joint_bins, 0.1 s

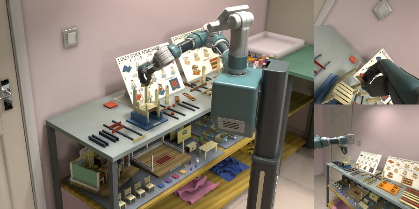R joints 110 52 -105 125 53 -97 88, 517 -205 209, 9 -26 -96, 92 -35 18, 0, tips 15 42 124, 23 54 125, 7 53 126, -10 43 56, -22 41 51. Torso joints 659. Base. Camera -282 1581 1037, 35 -83 -43, -92 -39 1

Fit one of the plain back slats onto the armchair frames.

127 130 128 130 127 129 128 0 128 128 128 128 128 128 128 128 128 128 128 128 128 128 128 128 128 128 128
